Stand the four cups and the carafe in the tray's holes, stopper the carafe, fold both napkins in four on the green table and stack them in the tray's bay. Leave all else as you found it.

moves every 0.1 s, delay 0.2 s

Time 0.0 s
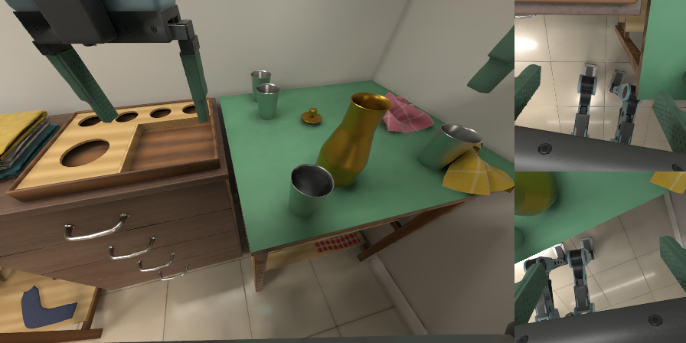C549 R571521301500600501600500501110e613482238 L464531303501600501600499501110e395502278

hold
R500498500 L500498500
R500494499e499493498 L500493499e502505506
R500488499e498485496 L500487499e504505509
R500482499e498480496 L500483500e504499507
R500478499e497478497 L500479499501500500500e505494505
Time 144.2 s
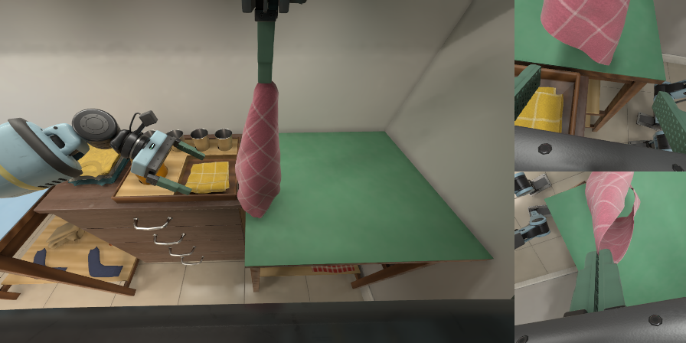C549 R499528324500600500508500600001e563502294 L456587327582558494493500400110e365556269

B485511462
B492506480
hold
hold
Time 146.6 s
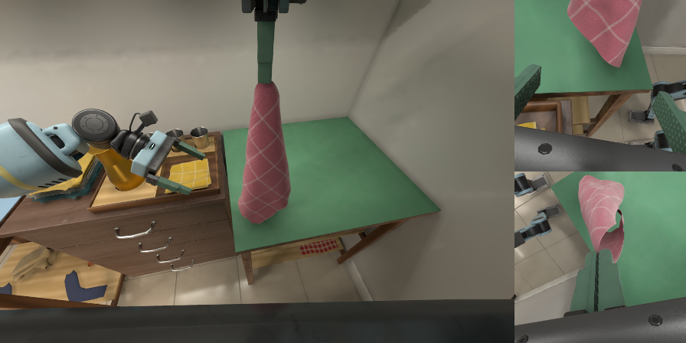C549 R499528324500600500508500600001e563502294 L456587327582558494493500400110e365556269

hold
hold
hold
hold
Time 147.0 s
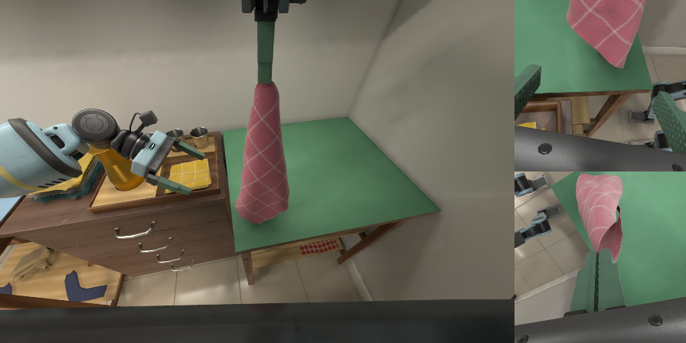C549 R499528324500600500508500600001e563502294 L456587327582558494493500400110e365556269

hold
hold
hold
R500500500500498500500
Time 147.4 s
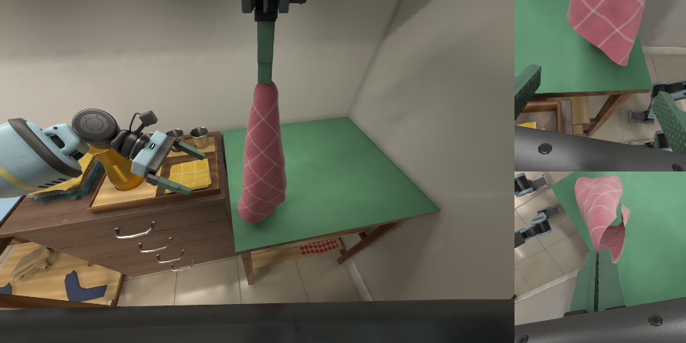C549 R499528324500600500508500600001e563502294 L456587327582558494493500400110e365556269

R500500500500496500500e501496497
R500500500500493500500e501492495
R500499500500490500500
R500500500500486500500
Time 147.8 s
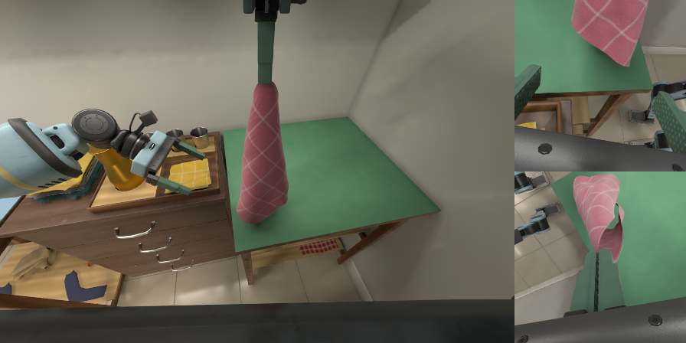C549 R499528324500600500501500600001e564500293 L456587327582558494493500400110e365556268

R500501500500482500500
R500500500500477500500
R500500500500473500500e501499499
R500500500500470500500e501494496
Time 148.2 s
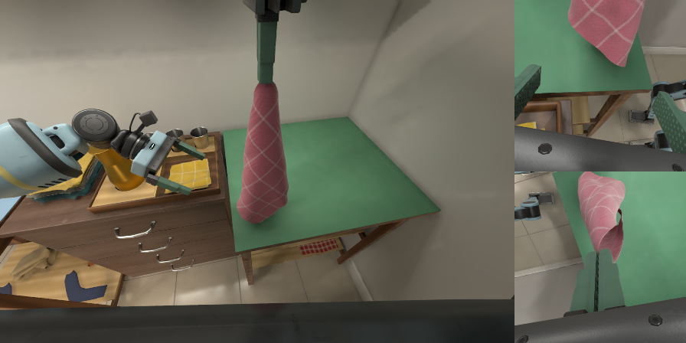C549 R499528324500600500475500597001e563502294 L456587327582558494493500400110e365556268

R500499500500467501500
R500500500500466501500
R500500500500467500500e500500500
R500500500500470500500e500493496
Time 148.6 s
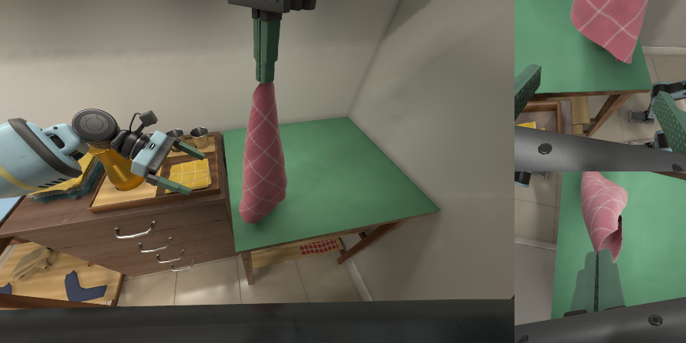C549 R499528324500600500432500574001e564502294 L456587327582558494493500400110e365556269

R500499500500474500500
R500500500500479500500
R500501500500482500500
R500500500500486500500
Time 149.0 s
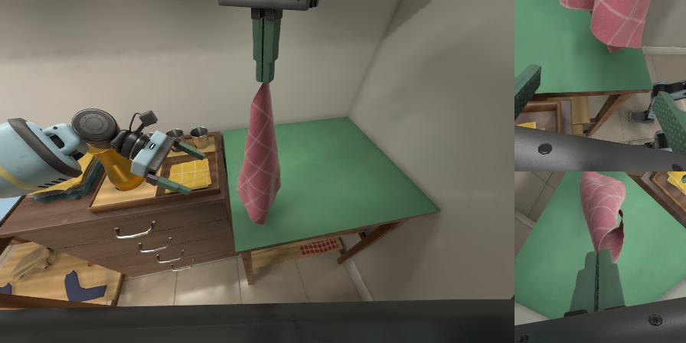C549 R499528324500600500409500541001e564501294 L456587327582558494493500400110e365556269

R500499500500491500500
R500500500500494500500
R500501500500496500500
hold
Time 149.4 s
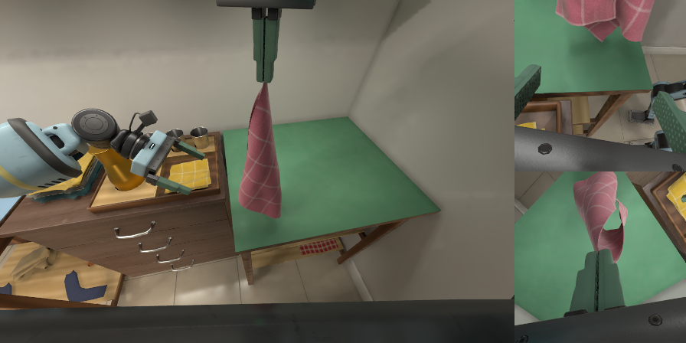C549 R499528324500600500403500526001e563502294 L456587327582558494493500400110e365556269

hold
hold
hold
hold
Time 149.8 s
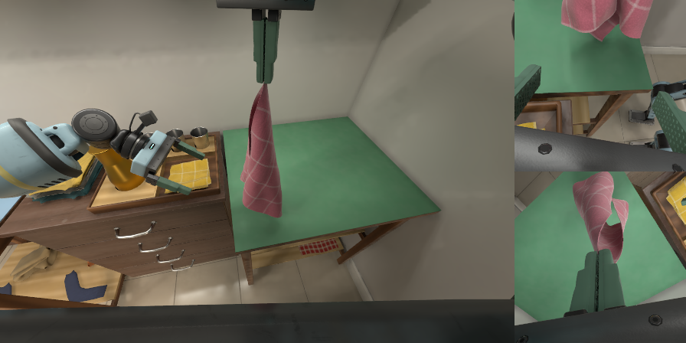C549 R499528324500600500403500525001e564502294 L456587327582558494493500400110e365556269

hold
hold
hold
hold
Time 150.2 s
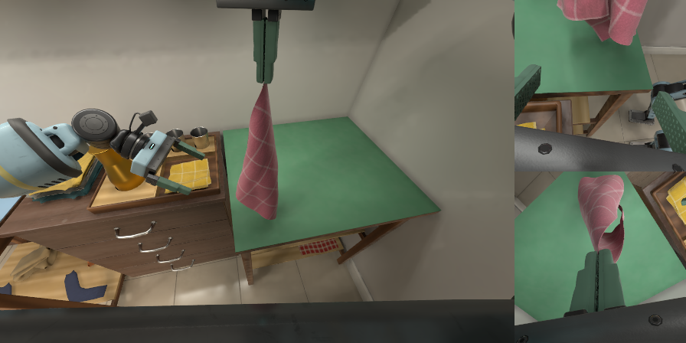C549 R499528324500600500403500525001e564502294 L456587327582558494493500400110e365556268

hold
hold
hold
hold
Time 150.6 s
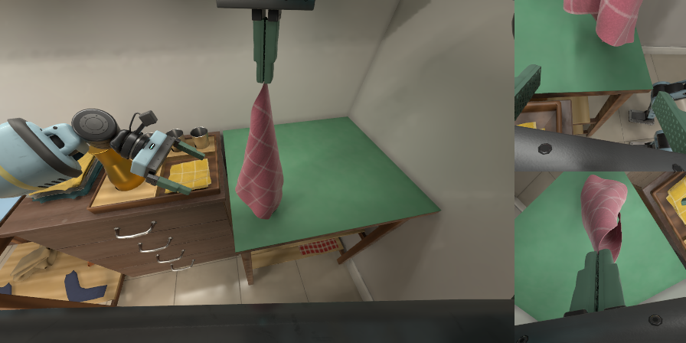C549 R499528324500600500403500525001e564502294 L456587327582558494493500400110e365556269

hold
hold
hold
hold
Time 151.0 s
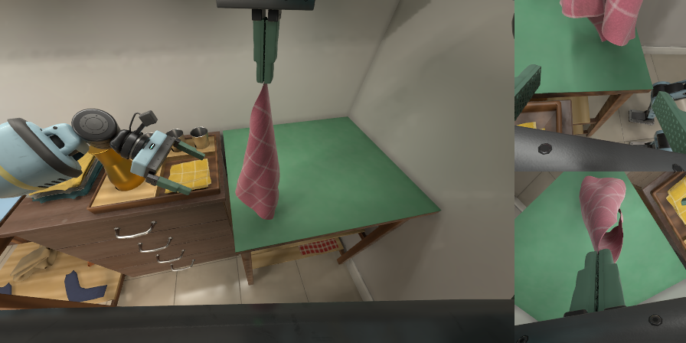C549 R499528324500600500403500525001e564502294 L456587327582558494493500400110e365556269

hold
hold
hold
hold
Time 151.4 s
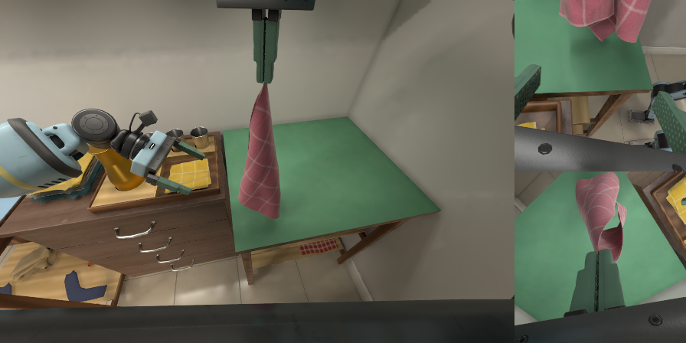C549 R499528324500600500403500525001e564502294 L456587327582558494493500400110e365556269

hold
hold
hold
hold
